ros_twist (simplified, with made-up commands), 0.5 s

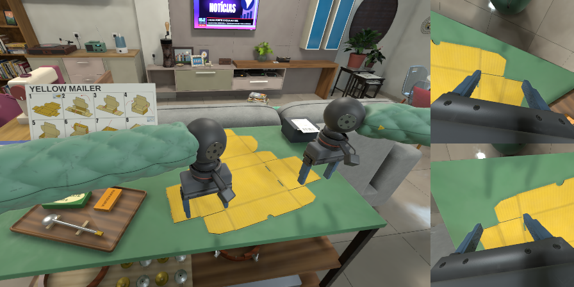R 691 -62 76, -2 4 -100, -30 95 4, 88. L 578 264 71, 1 -3 -100, -29 96 -3, 89. Camera 249 258 498, 82 -2 -57, -1 -100 3

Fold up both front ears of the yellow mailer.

right_twist: {linear: {x: -0.007, y: 0.029, z: -0.124}, angular: {x: 0.01, y: -0.01, z: 0.07}}
right_gripper: {position: 0.088}
left_twist: {linear: {x: 0.011, y: -0.048, z: -0.115}, angular: {x: -0.02, y: 0.00, z: 0.09}}
left_gripper: {position: 0.089}
